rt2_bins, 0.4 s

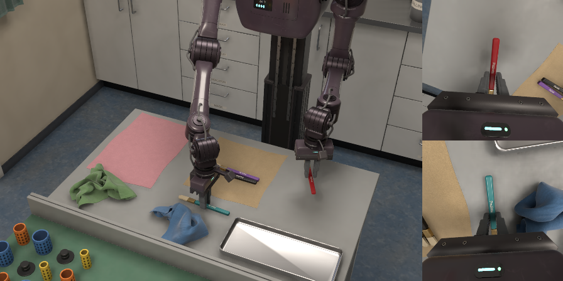R 601 -33 858, 5 0 -100, 100 -4 5, 15. L 397 241 911, 0 0 -100, 41 -91 0, 15. Base. Camera 1699 501 2069, -71 -33 -62, -41 91 -1

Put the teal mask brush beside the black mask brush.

0 126 128 143 128 128 128 229 128 128 128 128 128 128 229 128 128 128
